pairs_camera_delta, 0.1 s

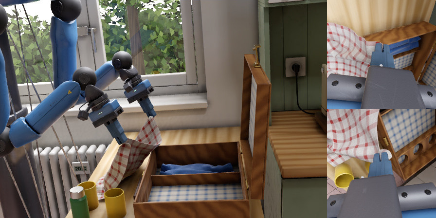R -134 96 1342, 50 85 14, 80 -40 -45, 2. L -45 20 1567, 48 87 11, 81 -39 -45, 2. Base. Camera 659, -10 -95 -28

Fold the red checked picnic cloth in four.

R: position x=+0 y=+0 z=+0 rotation rx=+0.0 ry=-0.1 rz=+0.1 grip=+2 | L: position x=+0 y=+0 z=+0 rotation rx=-0.1 ry=-0.2 rz=+0.0 grip=-2 | base forward=+0 left=+0 turn_left=+0.0
